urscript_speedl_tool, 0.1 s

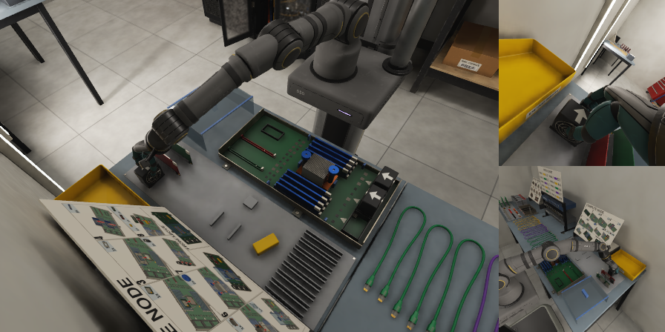R -316 632 450, -14 97 -19, -80 0 60, 32, tips 13 16 104, 17 60 105, 3 60 105. Base. Camera 684, -4 81 58, 100 5 0

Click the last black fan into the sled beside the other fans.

speedl(in_tool([0.041, 0.002, -0.174, 0.00, 0.00, 0.00]), a=5)
rq_move(202)
set_thumb([0.000, 0.000, 0.000])
set_index([0.000, 0.000, 0.000])
set_middle([0.000, 0.000, 0.000])
set_base([0.000, 0.000, 0.00])
